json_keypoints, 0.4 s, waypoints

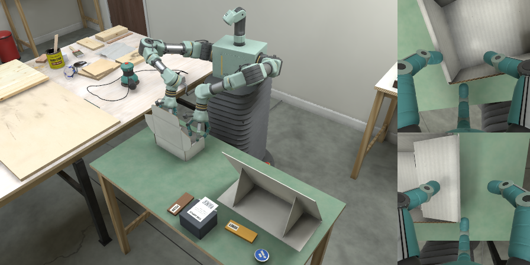R 520 -191 94, 35 -4 -93, -61 -77 -19, 80, tips 0 -48 146, 42 24 146, -41 25 146. L 528 18 74, 37 3 -93, 2 -100 -2, 68, tips 0 42 144, 37 -22 143, -36 -21 144. Base. Camera 1721 837 1236, -65 -44 -62, -53 85 -4
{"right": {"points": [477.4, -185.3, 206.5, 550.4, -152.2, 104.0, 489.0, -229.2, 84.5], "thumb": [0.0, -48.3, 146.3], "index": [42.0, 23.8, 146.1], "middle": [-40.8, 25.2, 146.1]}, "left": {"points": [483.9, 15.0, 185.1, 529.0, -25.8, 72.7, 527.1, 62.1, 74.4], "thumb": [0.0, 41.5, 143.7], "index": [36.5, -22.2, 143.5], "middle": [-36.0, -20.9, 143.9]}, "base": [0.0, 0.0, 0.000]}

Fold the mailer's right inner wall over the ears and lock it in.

{"right": {"points": [475.4, -176.5, 213.9, 545.6, -164.2, 105.1, 454.9, -204.2, 88.5], "thumb": [0.0, -48.4, 146.6], "index": [42.4, 23.9, 146.1], "middle": [-41.0, 23.8, 146.1]}, "left": {"points": [487.9, 18.8, 169.0, 526.5, -16.3, 55.1, 525.3, 55.7, 55.2], "thumb": [0.0, 42.1, 144.1], "index": [21.4, -14.5, 144.3], "middle": [-36.3, -21.1, 144.3]}, "base": [0.1, -0.1, 0.000]}
